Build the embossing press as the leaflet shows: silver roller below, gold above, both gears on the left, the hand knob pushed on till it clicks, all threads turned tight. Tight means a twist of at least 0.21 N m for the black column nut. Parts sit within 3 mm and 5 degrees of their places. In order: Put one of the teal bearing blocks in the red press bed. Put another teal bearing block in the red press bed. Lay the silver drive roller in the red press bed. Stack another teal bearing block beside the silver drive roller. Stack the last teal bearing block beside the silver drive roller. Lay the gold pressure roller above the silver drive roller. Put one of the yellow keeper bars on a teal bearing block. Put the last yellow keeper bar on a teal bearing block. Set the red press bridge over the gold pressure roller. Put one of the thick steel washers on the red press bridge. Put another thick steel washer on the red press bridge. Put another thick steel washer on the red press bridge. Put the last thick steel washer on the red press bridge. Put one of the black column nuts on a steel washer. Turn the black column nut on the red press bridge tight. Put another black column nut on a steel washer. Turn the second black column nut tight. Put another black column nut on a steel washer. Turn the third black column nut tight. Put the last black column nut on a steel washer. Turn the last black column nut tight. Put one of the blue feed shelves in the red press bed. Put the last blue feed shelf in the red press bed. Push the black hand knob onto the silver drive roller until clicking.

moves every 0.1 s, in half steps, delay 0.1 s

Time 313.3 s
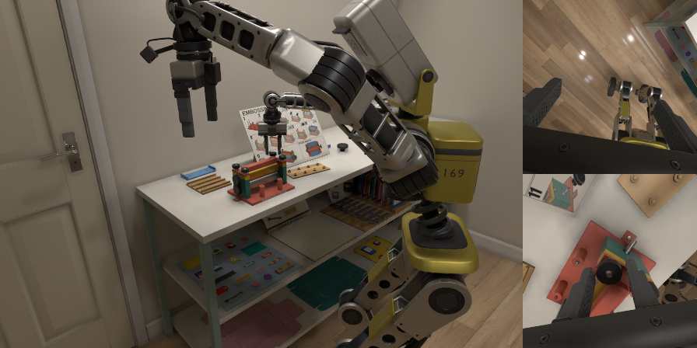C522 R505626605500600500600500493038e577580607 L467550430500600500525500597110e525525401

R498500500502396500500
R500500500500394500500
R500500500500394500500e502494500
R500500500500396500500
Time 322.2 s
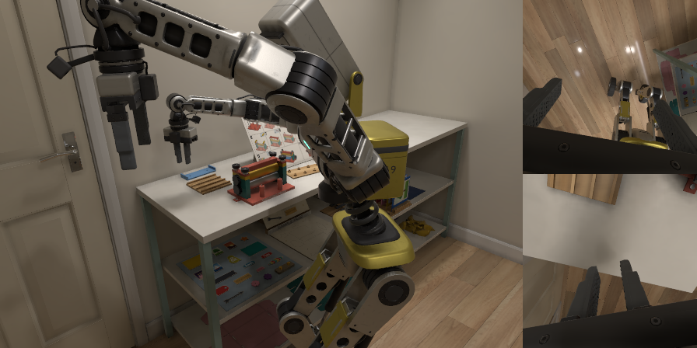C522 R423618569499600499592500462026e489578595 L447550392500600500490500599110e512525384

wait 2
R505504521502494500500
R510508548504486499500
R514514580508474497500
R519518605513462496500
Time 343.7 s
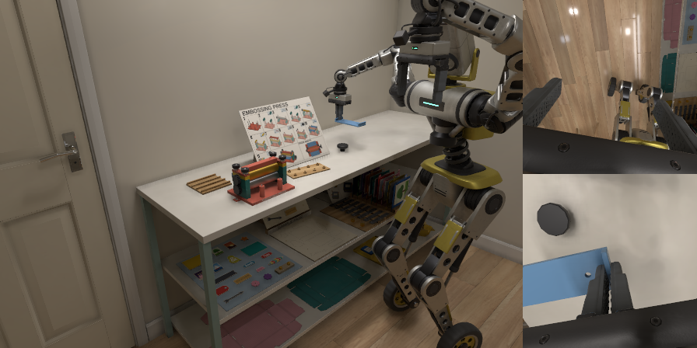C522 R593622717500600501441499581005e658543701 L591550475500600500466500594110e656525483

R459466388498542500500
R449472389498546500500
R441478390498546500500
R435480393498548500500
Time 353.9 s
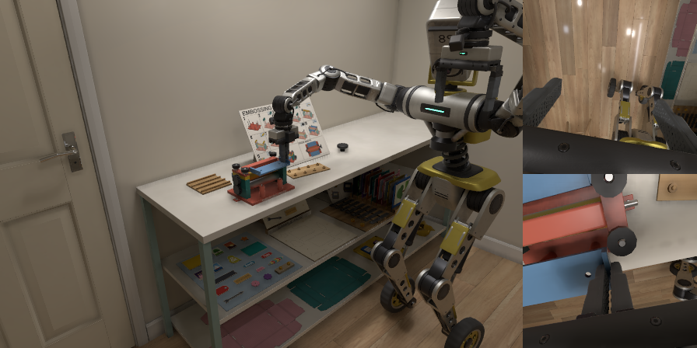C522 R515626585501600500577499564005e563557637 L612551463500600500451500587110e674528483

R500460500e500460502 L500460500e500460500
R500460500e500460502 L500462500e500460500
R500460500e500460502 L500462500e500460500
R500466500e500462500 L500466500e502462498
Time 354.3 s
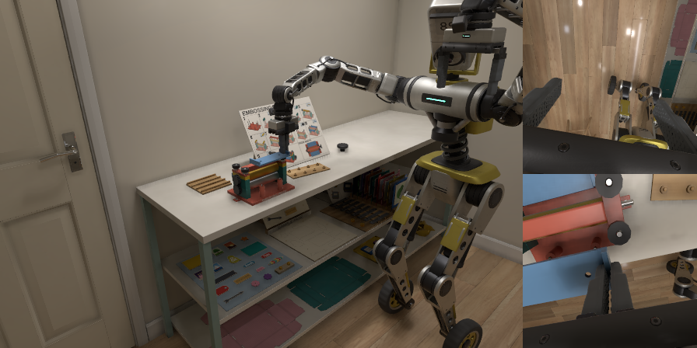C522 R515617585501600500577499564005e563548637 L612542463500600500450500587110e674519483

R500476500e498468500 L500476500e507466495
L500488500
hold
hold
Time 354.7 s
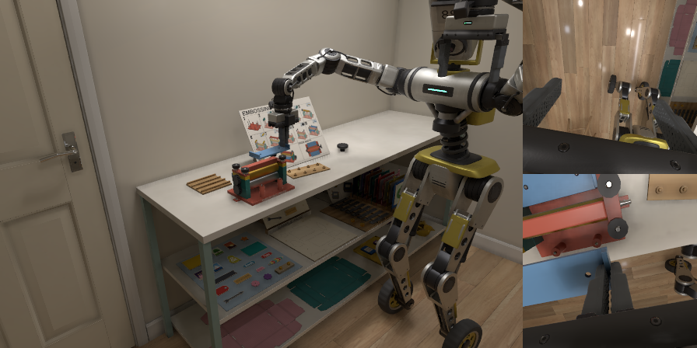C522 R515612585501600500577499564005e562542637 L612537463500600500451500587110e674512482

R498496500
hold
R500498500 L500500500
R500496502
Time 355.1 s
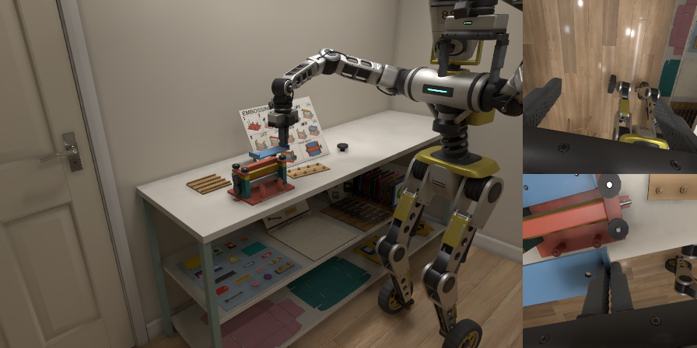C522 R515612585501600500577499564005e562542637 L611537463500600500450500587110e674512482

R497490508
R494482517498502500500
R491474525
R488466533498504500500e510478517
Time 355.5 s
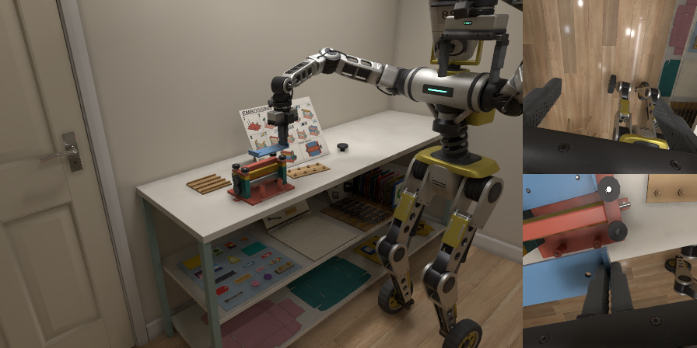C522 R514610587501600500577500564005e563541638 L611537463500600500450500587110e674512482

R487456541e512472520
R488448551500506500500e515474526
R489444559498508498500e517474528
R490440567498508498500e520470531
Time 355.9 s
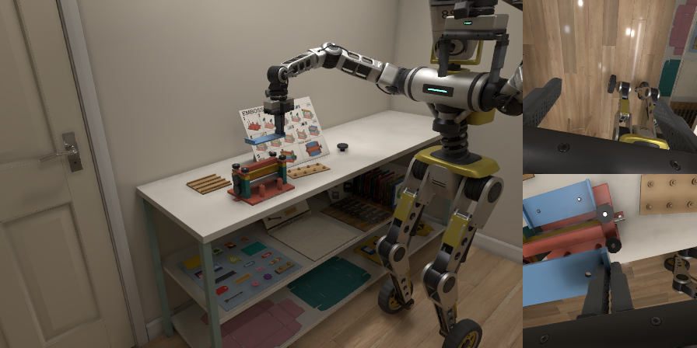C522 R512601595501600499579500561005e565536643 L611537463500600500450500587110e674512482

R493436574498510500500e524468537
R498434580498512500500e527470540
R503432587498512498500e531472542
R509434592498514498500e533472544
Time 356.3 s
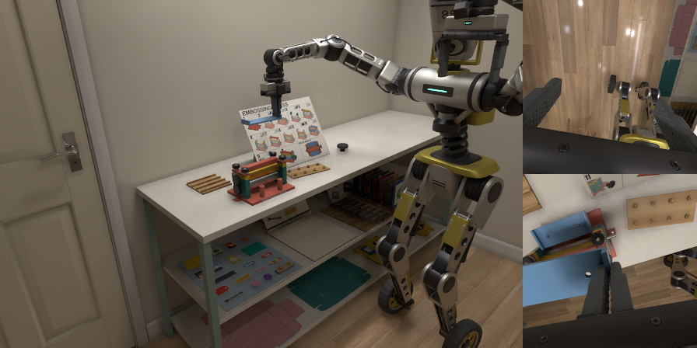C522 R510587612502600497584500555005e571530651 L611537463500600500450500587110e674512482

R517440593498514498500e537474547
R523446595498516498500e541478547
R529452594496516498500e545482548
R533458591496516500500e546486550
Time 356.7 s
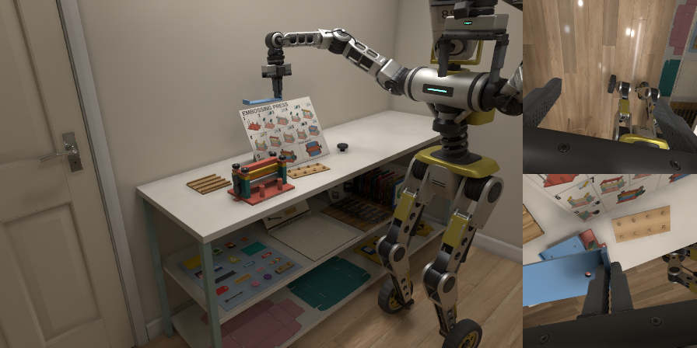C522 R513575630503600495588500547005e579524662 L611537463500600500450500587110e674512482

R538466587498516500500e546490550
R540476582498514498500e546494548
R543484576498512498500e545500548
R544492570498512498500e547506546
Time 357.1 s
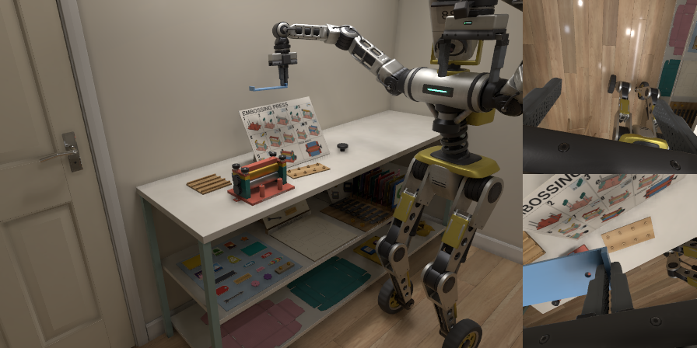C522 R521566652503600491594500534005e589522673 L611537463500600500451500587110e674512482

R545500564498510498500e545510544
R544506556498510500500e543514542
R541510547498508500500
R539516541498506498500
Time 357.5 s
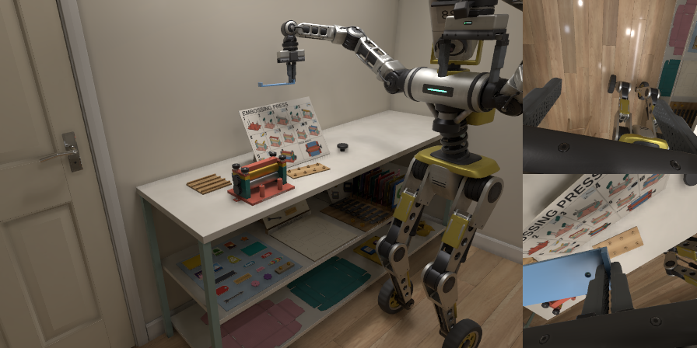C522 R530565665503599489596500527005e599524684 L611537463500600500450500587110e674512482

R538518537498504498500
R537522529498502500500
R536524523498502500500
R532526518e529528526
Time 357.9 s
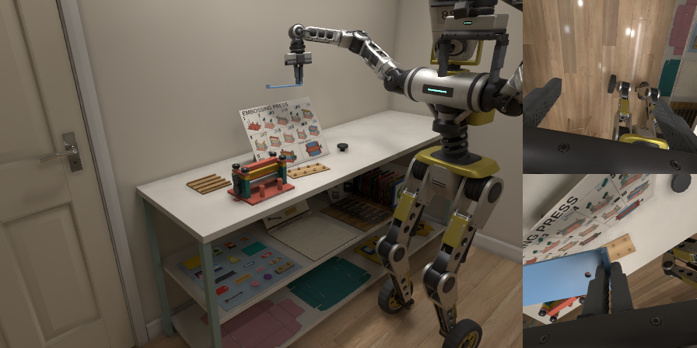C522 R538569674503599486597500523005e608529691 L611537463500600500450500587110e674512482

R531526514496500500500e525532525
R527530507496498500500e524528521
R526530503498496498500e522530519
R524528499498494498500e518530516
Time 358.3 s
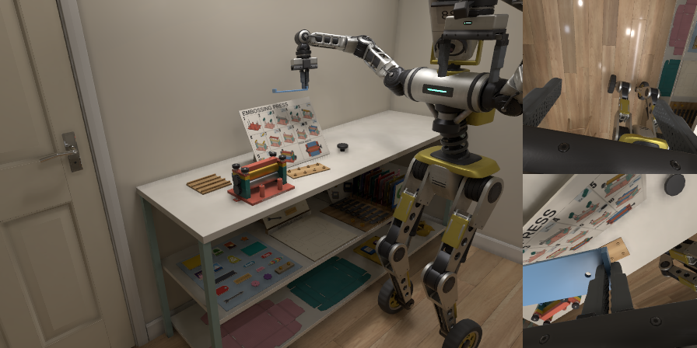C522 R546576678503599484597500523005e614536697 L611537463500600500451500587110e674512482

R523528495498494500500e516528514
R521528493498494500500e515526512
R517524490496492500500e509528511
R514522488496492500500e505526509
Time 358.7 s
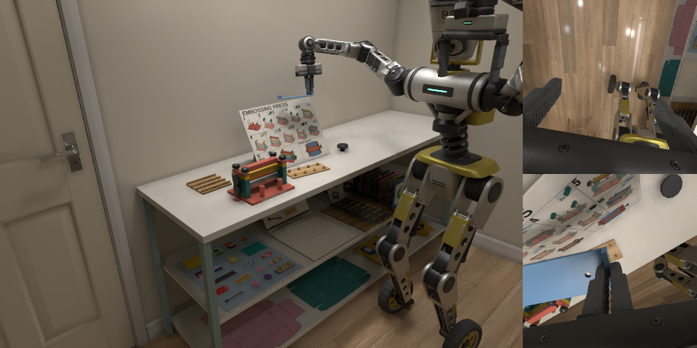C522 R551582677505598483596500527005e618542700 L611537463500600500450500587110e674512482

R512518485498492500500e503524506
R510516487500492500500e503524506
R507512489498494500500e500518504
R507510489498496498500e498512502
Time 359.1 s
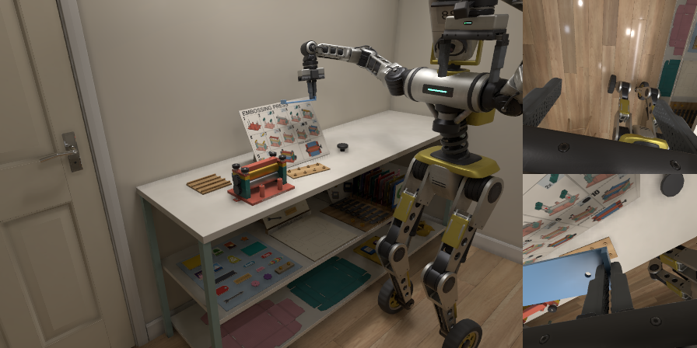C522 R554587674506598482594500533005e619548702 L611537463500600500450500587110e674512482

R507508491498496500500e500510502
R503506492500496500500e500508502
R502504496500498500500e498510502
Re498504500
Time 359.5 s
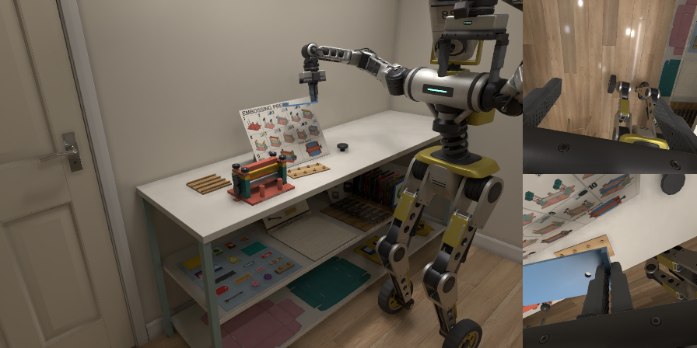C522 R555589672508598481593500536005e619550702 L611537463500600500451500587110e674512482

hold
hold
hold
hold
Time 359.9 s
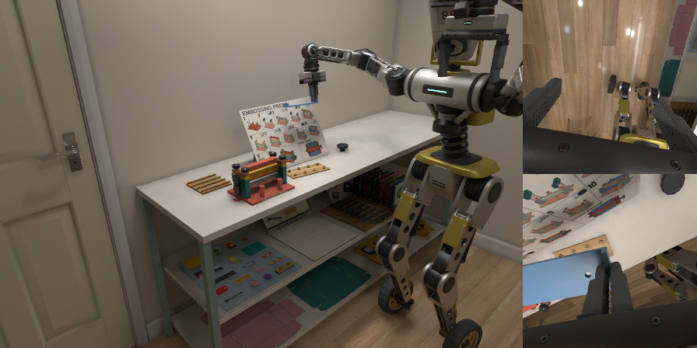C522 R555589672508598481593500537005e619551702 L611537463500600500450500587110e674512482

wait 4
R502502500 L500502500
R502512500e502514500 L500512500e502512498
R500526500e500530500 L500528500e500528498
R498540500e500540500 L500540500e500540498
R498550500e502542500 L500550500e504544497
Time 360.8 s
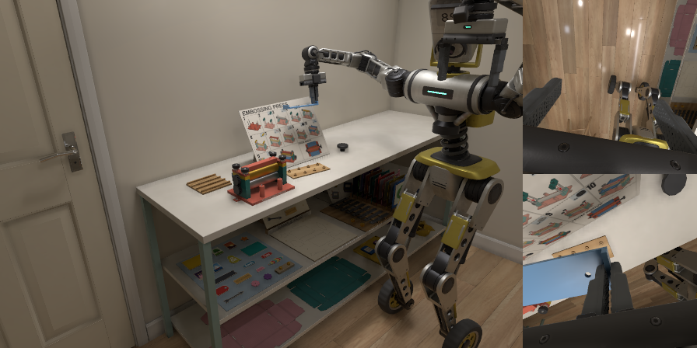C522 R555592672508598481593500536005e619554702 L611540463500600500450500587110e674515482

R500550500e502540500 L500552500e504544497
R502542500e502540500 L500544500e502542498
R500538500e500540500 L500538500e500540500
R500540500e500540500 L500540500e500540500
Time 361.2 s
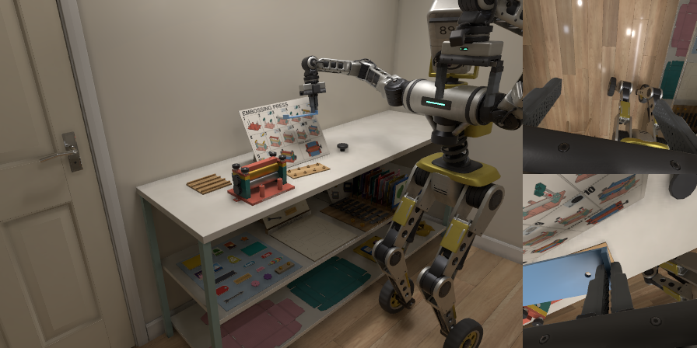C522 R555603672508598481593500537005e619563702 L611551463500600500450500587110e675525481

R500540500e500540500 L500540500e500540502
R500540500e500542500 L500542500e500540500
R500538500e500540500 L500538500e500540500
R500538500e500538500 L500538500e500540500
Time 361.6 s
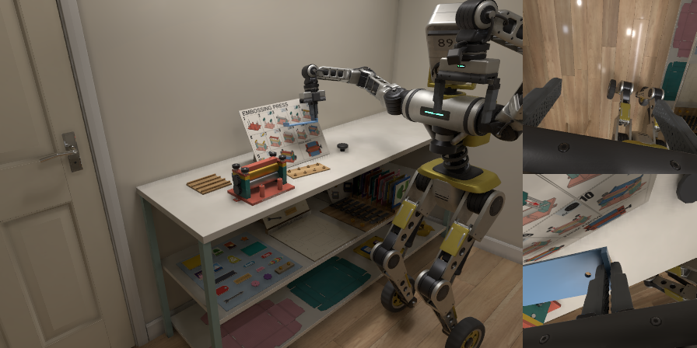C522 R555611672508598481593500536005e619572702 L611559463500600500450500587110e675534481

R500534500e500540500 L500532500e498538504
R500522500e498536500 L500522500e493532505
hold
hold
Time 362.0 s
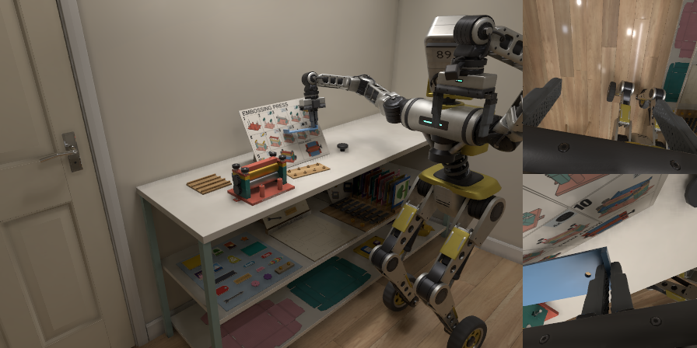C522 R555619672508598481593500536005e619580702 L611567463500600500451500587110e674542482

hold
hold
hold
R500500500500498500511
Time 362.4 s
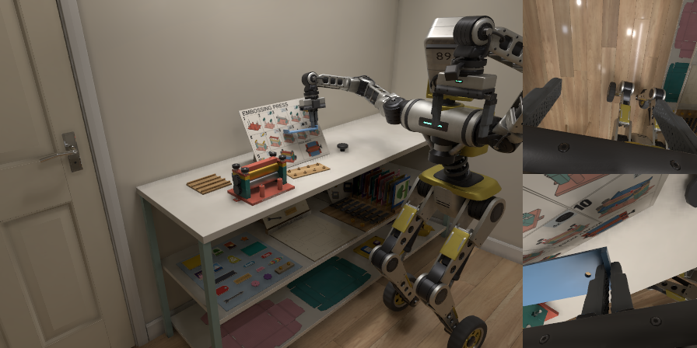C522 R555619672508598481593500536005e619580702 L611567463500600500450500587110e674542482

hold
hold
hold
R500494500
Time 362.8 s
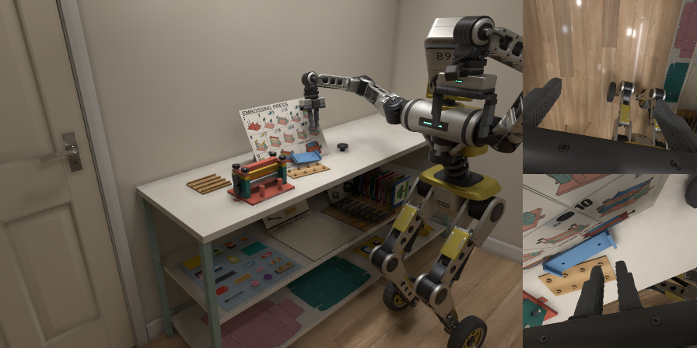C522 R555619672508598481593500537016e619581702 L611567463500600500450500587110e674542482

R500476500e500488498
R505464493e506478497
R521478474e521468496
R536504454500500500540e531470498
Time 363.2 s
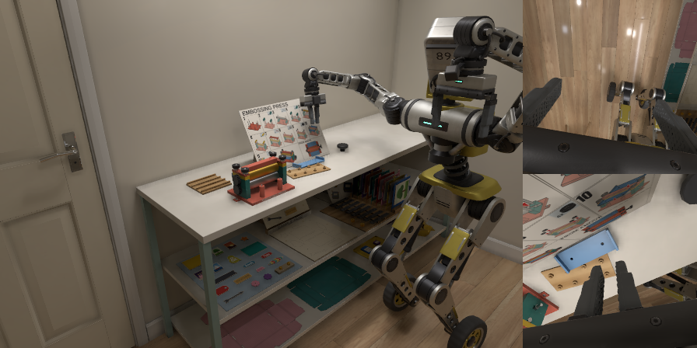C522 R556614670508598481593500537016e619578702 L611567463500600500450500587110e674542482

R545542443500500500540e534488502
R545564443500500500540
R536556456498500500517
R524536471
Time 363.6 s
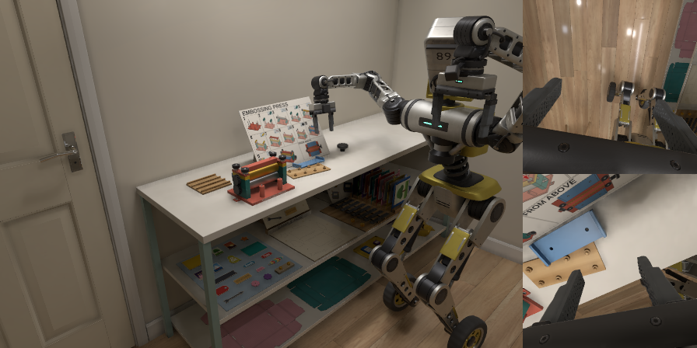C522 R565622660508598481593500537065e625574702 L611567463500600500450500587110e674542482

R510516485
R502504496
hold
hold
B498500497
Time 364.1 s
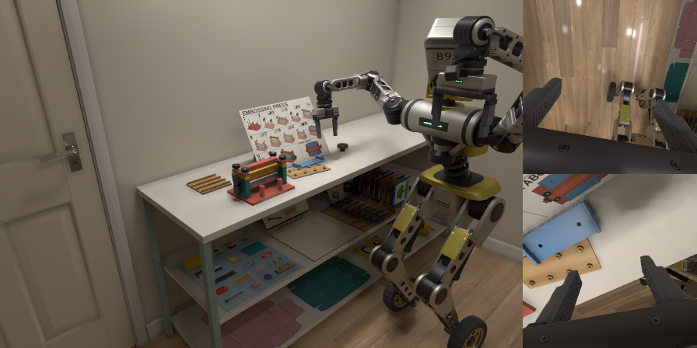C522 R568627656508598480593500537072e627574702 L611567463500600500450500587110e674542482

B488500486
B472501469
R503500504 L503496504 B459502455
L503496504 B455502451
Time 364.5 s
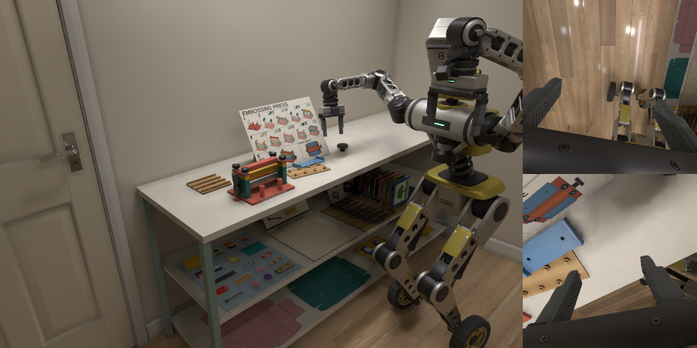C522 R579627666507598480595500531072e637574707 L610567471500600500456500590110e674542485

B460501457
B474501471
hold
R495500495 L497504496
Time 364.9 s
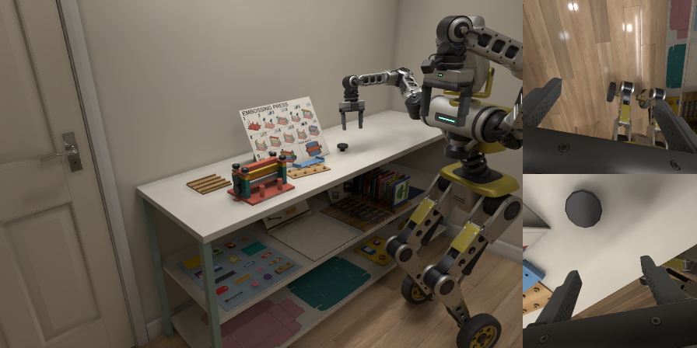C522 R602627683504598479598501521072e668574718 L612567485500600500466500594110e676542493

hold
hold
hold
hold
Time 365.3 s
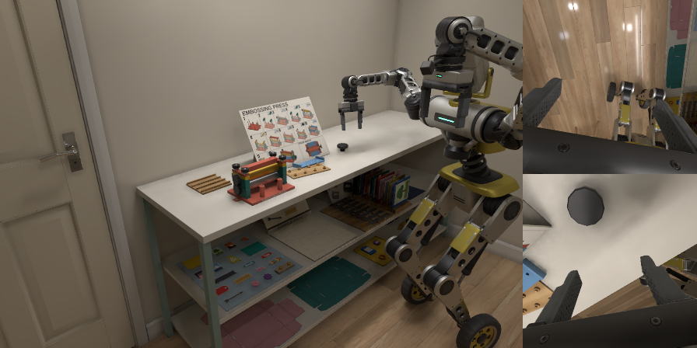C522 R601627682504598479598500521072e667574717 L611567485500600500466500594110e676542492

R492512517
R481526538
R469542557
R463550570
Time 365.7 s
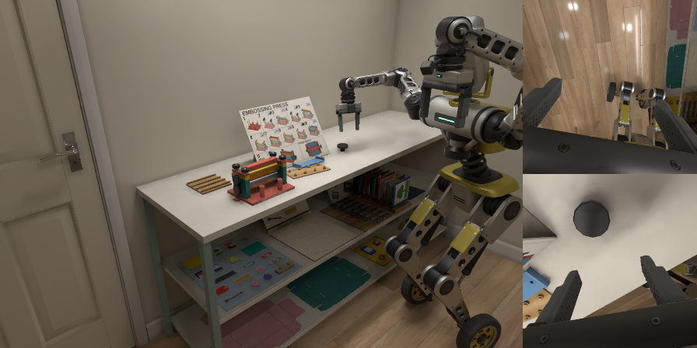C522 R598630688504598479598500521072e666574717 L611567485500600500466500594110e676542492

R468544563
R478532546
R489518525
hold
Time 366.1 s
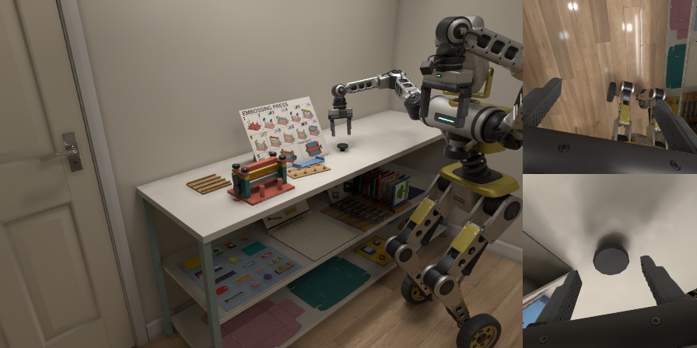C522 R592639699504598479598500521072e661576718 L611567485500600500466500594110e676542492

hold
hold
hold
hold
R498498498
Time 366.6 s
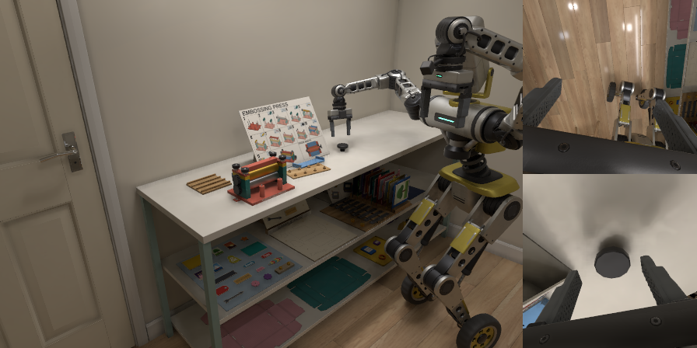C522 R592639700504598479598500521072e661576718 L611567485500600500466500594110e676542492

hold
hold
hold
R501508492488500497500
R504516484476500495500
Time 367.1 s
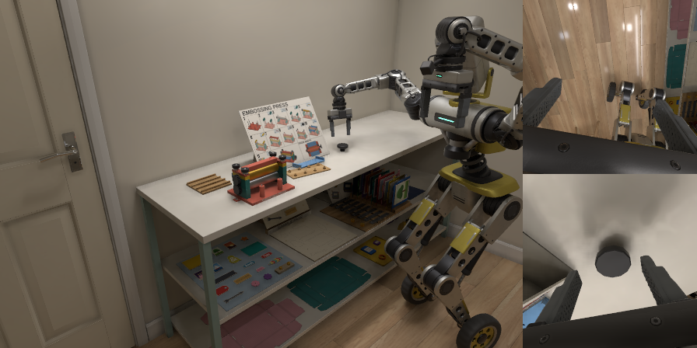C522 R592639700504598479598500521072e661576718 L611567485500600500466500594110e676542492

R505524476463502493500
R508530471453502490500
R505536476461500493500e485526504
R504538486474500497500e488520503
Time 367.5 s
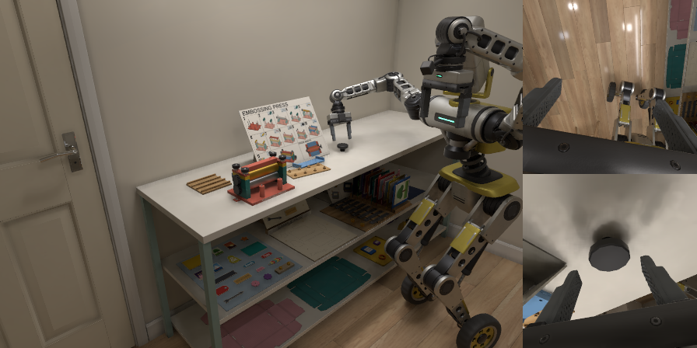C522 R593643695509591459598500520072e658580719 L611567485500600500466500594110e676542492

R503534492488500499500e488516503
R502528498e492508501
R500516500500500500500
R500506500500500500469
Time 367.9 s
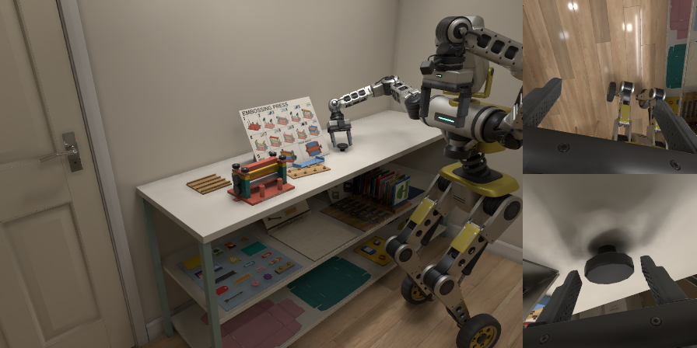C522 R594651693511582444598500520072e656583719 L611567485500600500466500594110e676542492

hold
hold
hold
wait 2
R500500500500502500518
